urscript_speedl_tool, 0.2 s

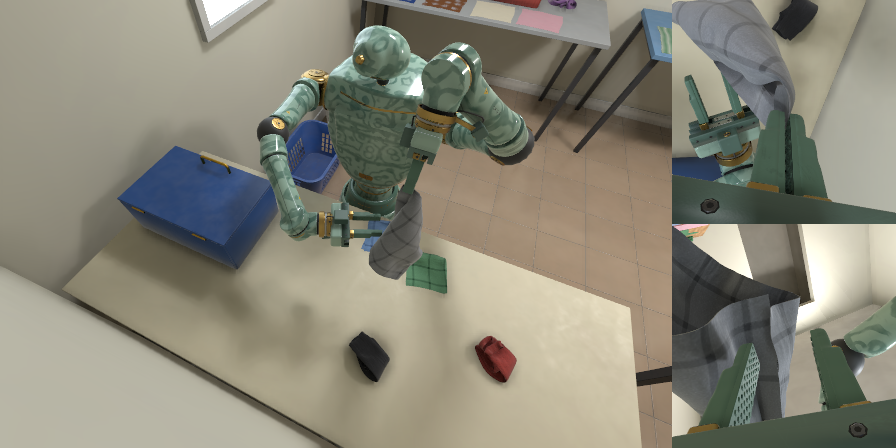R 116 673 452, 100 1 0, 0 0 100, 40. L 154 470 411, -18 92 -36, -33 -40 -86, 2. Base. Camera 960, 1 83 56, 100 -1 0

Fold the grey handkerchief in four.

speedl(in_tool([-0.004, -0.002, 0.010, 0.00, 0.00, 0.00]), a=5) # right
rq_move(163) # right
speedl(in_tool([0.000, 0.000, 0.000, 0.00, 0.00, 0.00]), a=5) # left
rq_move(255) # left
set_base([0.000, 0.000, 0.00])
